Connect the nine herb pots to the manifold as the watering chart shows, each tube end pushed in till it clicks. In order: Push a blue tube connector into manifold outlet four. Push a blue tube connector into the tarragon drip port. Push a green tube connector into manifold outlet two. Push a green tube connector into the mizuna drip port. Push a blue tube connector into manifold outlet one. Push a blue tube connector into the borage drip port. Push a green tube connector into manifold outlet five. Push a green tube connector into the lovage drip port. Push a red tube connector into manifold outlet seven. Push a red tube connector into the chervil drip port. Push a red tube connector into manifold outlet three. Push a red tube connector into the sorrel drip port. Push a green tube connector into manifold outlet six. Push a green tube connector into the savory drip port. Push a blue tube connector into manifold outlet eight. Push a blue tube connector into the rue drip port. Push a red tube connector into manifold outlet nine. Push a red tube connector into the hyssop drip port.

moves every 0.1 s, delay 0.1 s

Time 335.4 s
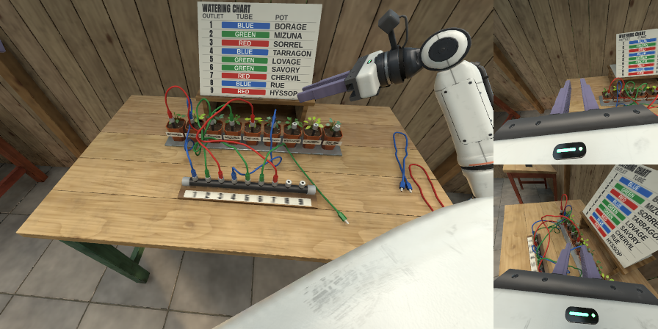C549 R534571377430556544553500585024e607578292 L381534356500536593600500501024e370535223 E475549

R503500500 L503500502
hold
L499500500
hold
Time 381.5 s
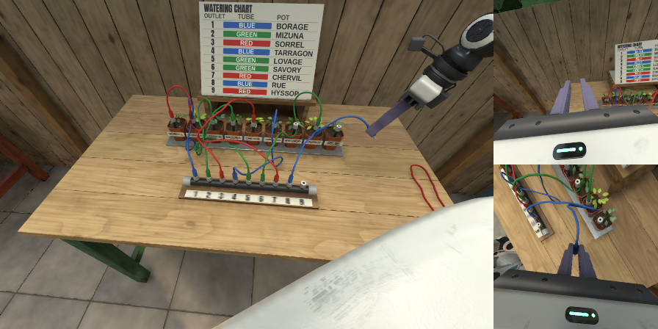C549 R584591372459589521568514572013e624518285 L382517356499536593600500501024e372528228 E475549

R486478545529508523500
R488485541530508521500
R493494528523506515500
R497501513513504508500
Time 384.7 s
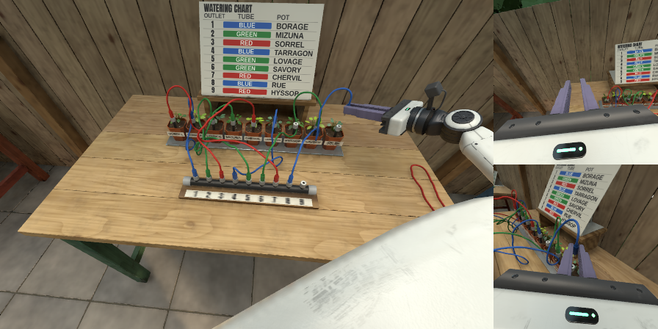C549 R577596396439530573577500564013e617578271 L382516356499536593600500501024e372528228 E475549

R500521499e481524500
R500517500e486516500
R500514500e490511501
R500512500e493508501
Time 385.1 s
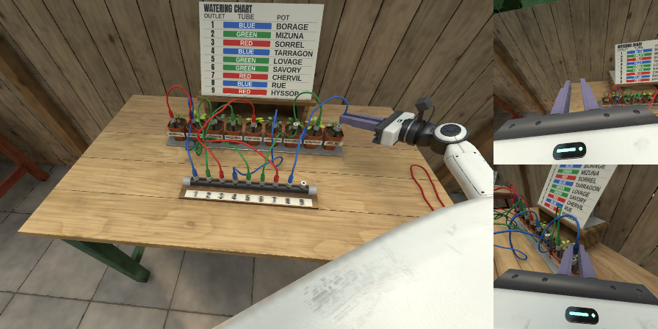C549 R577604395439530573577500564013e610586271 L382517356499536593600500501024e372528228 E475549

R500510500e494506500
R500509500e494506500
R500511500e494506501
R500513500e494506501
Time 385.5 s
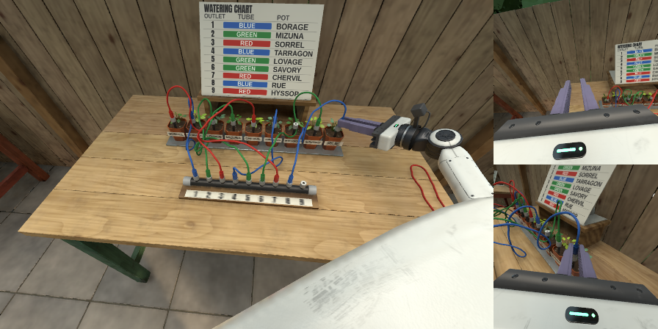C549 R577607396438529573577500564013e607589272 L382517356499536593600500501024e372528228 E475549

R500515500e495505501
R500516500e496504500
R500514500e498502500
Re499501500
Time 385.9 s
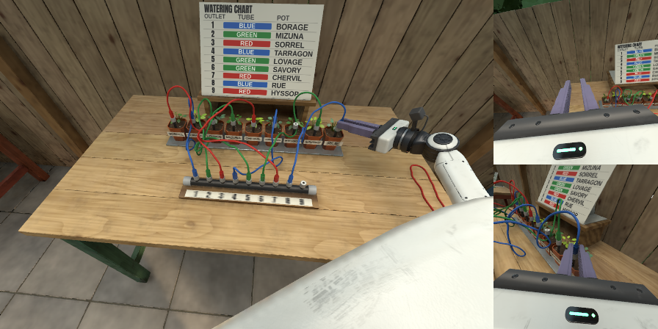C549 R577608396438527574577500564013e606591273 L382516356499536593600500501024e372528229 E475549

R500512500
R500508500
R500505500
hold
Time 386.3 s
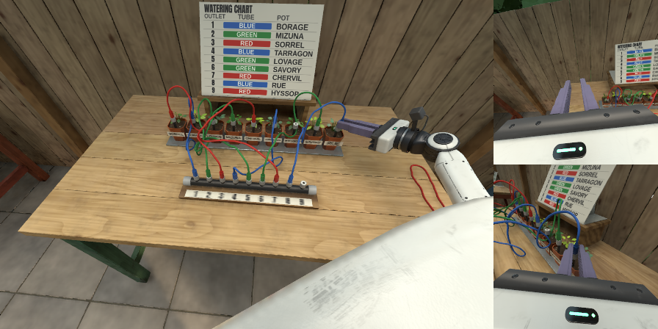C549 R577608396438529573577500564013e606590272 L382517356499536593600500501024e372528228 E475549

hold
R500501500500500500500
hold
hold
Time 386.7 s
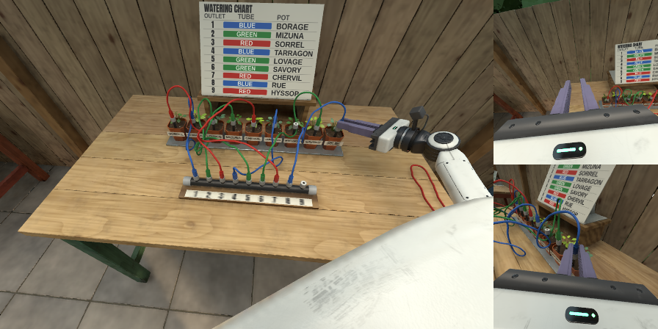C549 R577608395438529573577500564013e606590272 L382516356499536593600500501024e372528228 E475549

hold
R500500500
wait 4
R500500500500500500514
R500500500500500500511
hold
hold
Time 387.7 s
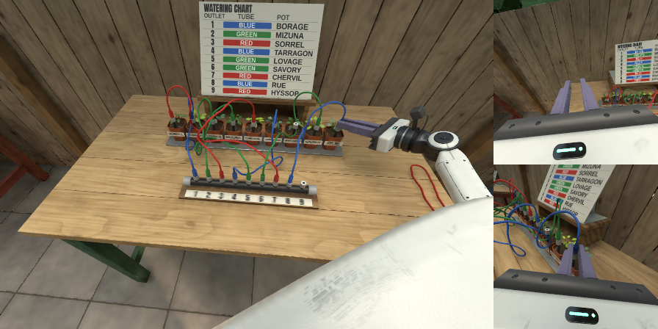C549 R577608395439529573577500564024e606590272 L382517356499536593600500501024e372528228 E475549

hold
hold
R502500498
R506500493499500499500e510492493
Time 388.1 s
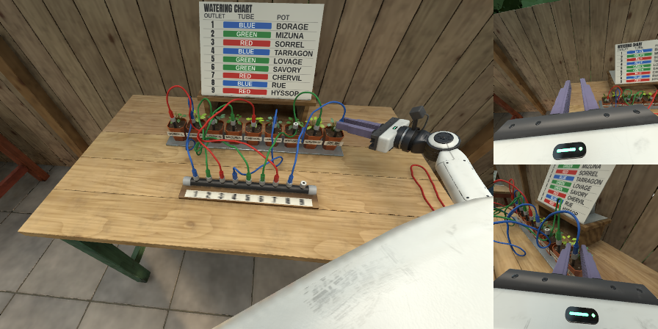C549 R578608395439529573577500564024e606590271 L382517356499536593600500501024e372528228 E475549

R510498488e517486488
R513494485e518485485
R513486485e515486485
R511476487
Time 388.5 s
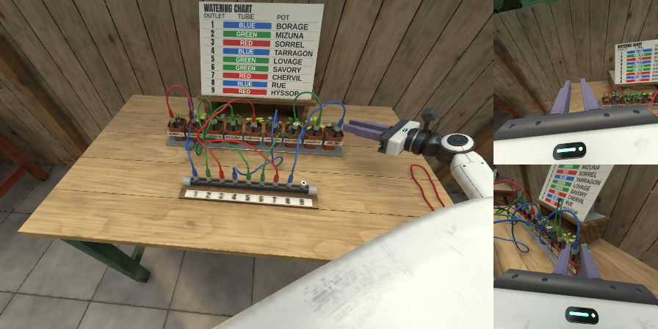C549 R583605389439530573577500564024e614584265 L382517356499536593600500501024e372528228 E475549

R508466490
R506457493
R508455491499501499500
R514460484496502498500
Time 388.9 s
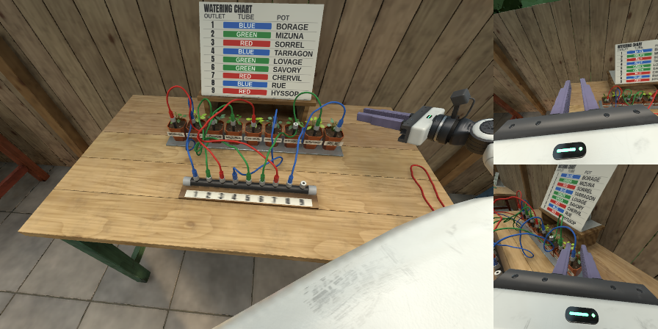C549 R586588385440531574577500563024e620576261 L382517356499536593600500501024e372528228 E475549

R522476474492503495500
R531497465487506492500e511481473
R537513460482508490500e509481470
R538520458479509489500e509476475
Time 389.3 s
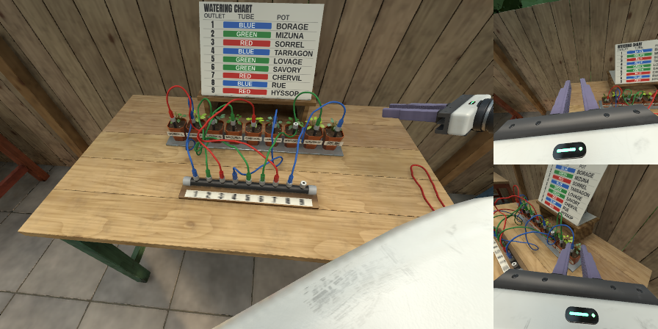C549 R599584371451551571583502556024e625566250 L382516356499536593600500501024e372528228 E475549

R537522459476510488500e509471483
R536522461473511489500e509470494
R535522462470511489500
R533521463469510490500
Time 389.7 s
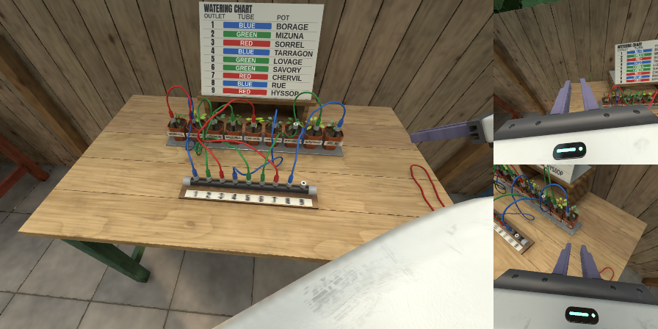C549 R615593353472582550591507540024e629554246 L382517356499536593600500501024e372528228 E475549

R532520464468510491500
R532519465467510492500e505476529
R531519466466510492500e503479537
R530518466466509492500e500482539
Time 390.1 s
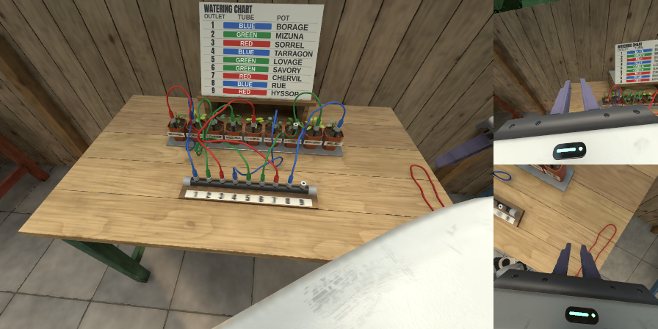C549 R628601338488599509597510522024e632542258 L381516356499536593600500501024e372528228 E475549

R529518465466508493500
R530518466466508493500
R529521465467508493538
R527523465468507494500
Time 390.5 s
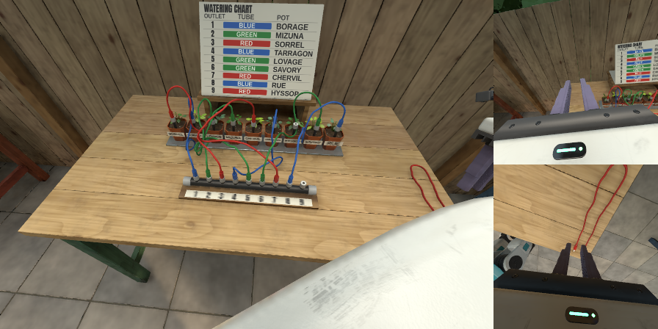C549 R641610323495592461600507505024e629537277 L382517356499536593600500501024e372528228 E475549

R523527467470506495500
R517532470475504495500
R511532477484502496500
R506528485493501497500
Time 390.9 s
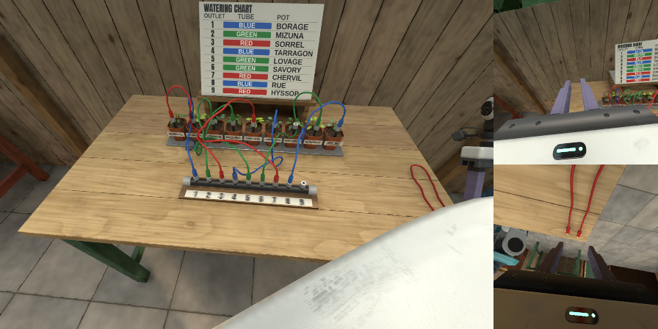C549 R648624309497570429600501496062e619540298 L382517356499536593600500501024e372528228 E475549

R503520491
R501511496
R500505499
hold
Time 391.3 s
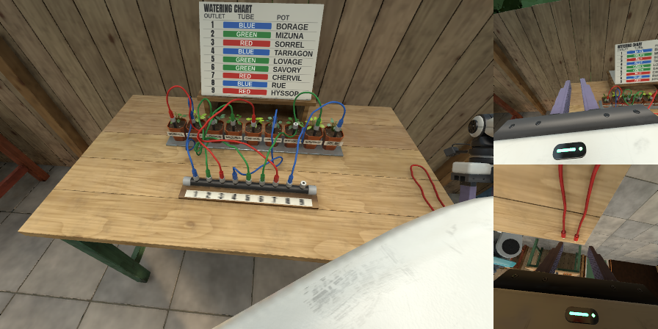C549 R649629308497570429600500496062e617543300 L382517356499536593600500501024e372528228 E475549

hold
hold
R499504493500501500465
R499509485500503500500
R500513482500504500500
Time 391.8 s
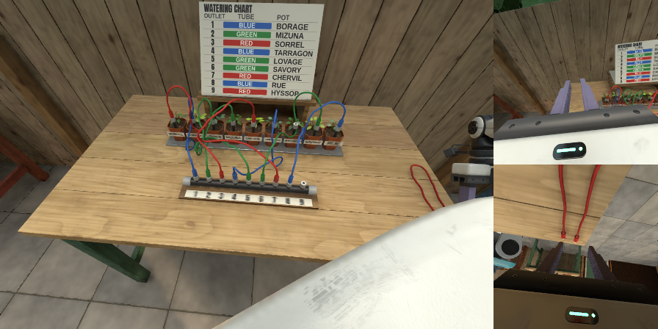C549 R648630306496570429600500495062e619542298 L382517356499536593600500501024e372528228 E475549

R500515484500503500500
R500516489
R500515493
R500513497
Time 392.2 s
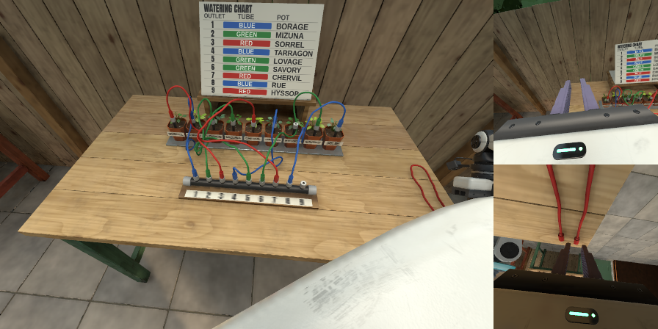C549 R648637299494570429600500491027e618544298 L382517356499536593600500501024e372528228 E475549

R500510500
R500506500
R500502500501500500473
hold
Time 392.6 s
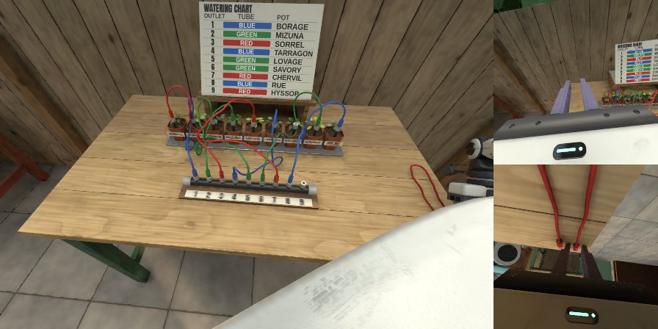C549 R648640299494570429600500491027e617546299 L382517356499536593600500501024e372528228 E475549

hold
hold
hold
R500501500500500500500
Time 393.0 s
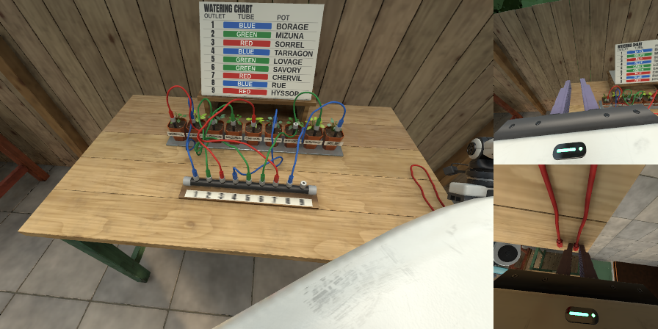C549 R648640299494571429600500491014e618546299 L382517356499536593600500501024e372528228 E475549

R500500500
R500493500
R498483502
R494468505504499501500
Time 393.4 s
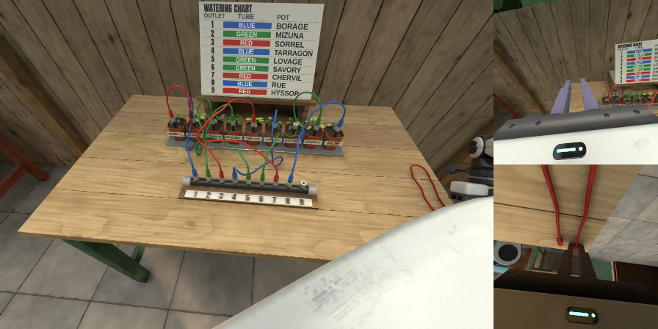C549 R648636299494571430600500491013e619543297 L382517356499536593600500501024e372528228 E475549

R488457510509497503500
R482453516515495505500
R477453521519494505500
R471456524521493505500
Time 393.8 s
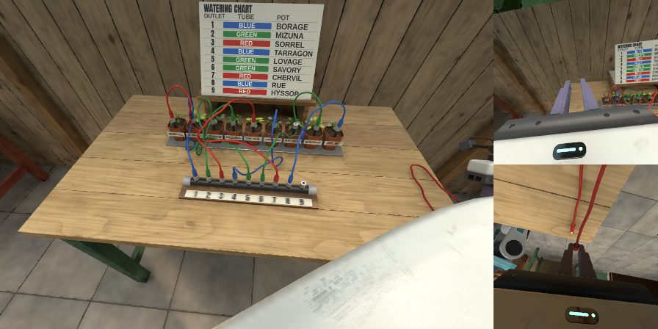C549 R639615308495587450600507501013e630533274 L382517356499536593600500501024e372528228 E475549

R465461526522491506500
R461465528522490507500
R458468530522490507500
R454472530521490506500e501506484
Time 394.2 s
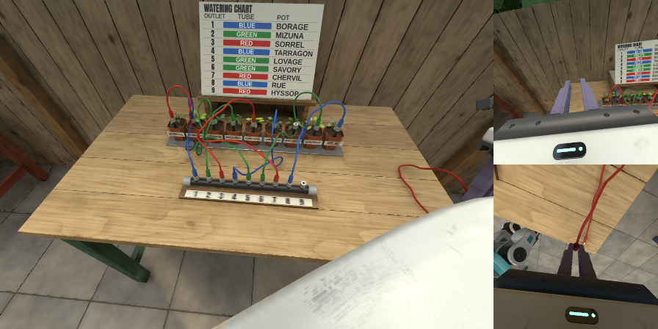C549 R625601319493597477598511517013e632532259 L382517356499536593600500501024e372528228 E475549

R451475530521489506500e501510489
R449478530520488507500e500510493
R447481529520488507500e500508497
R445485528519488507500e500508500
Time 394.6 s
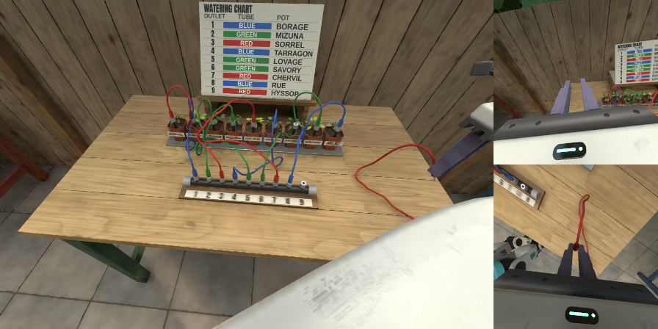C549 R602591332487599506592510537013e632536256 L382517356499536593600500501024e372528228 E475549

R444487527518487507500e500506505
R442491525518486508500e499506507
R441495523518486508500e499507508
R440499521517486509500
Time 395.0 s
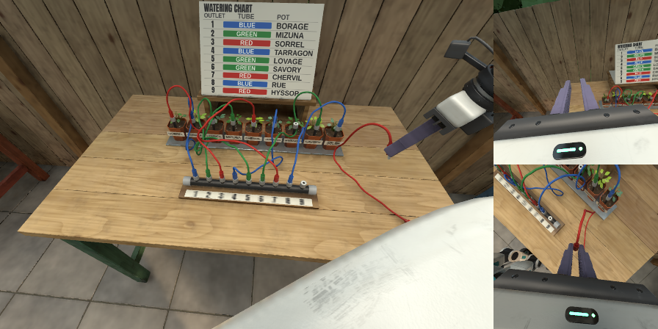C549 R578586343474592528582506557013e632538259 L382516356499536593600500501024e372528228 E475549

R439505517516485510500
R440513512516484511500
R444521506515485511500
R454531500512487511500e499503504
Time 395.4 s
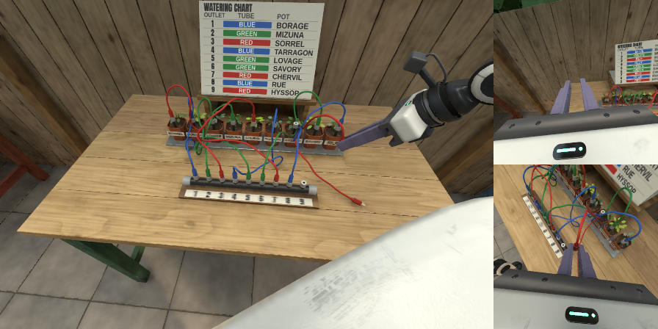C549 R549593348451577540564501577013e632538263 L382516356499536593600500501024e372528228 E475549

R466539494509489509500e500503503
R481536493505493506500
R492529494
R498519496
